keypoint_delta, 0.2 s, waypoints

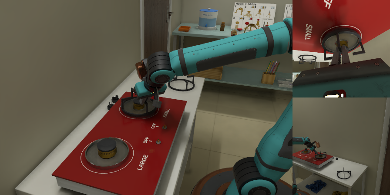R -8 461 825, -25 83 50, -90 0 -45, 6. Camera 593, 0 47 88, 100 0 0

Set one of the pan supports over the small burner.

R500507500495500498505500503
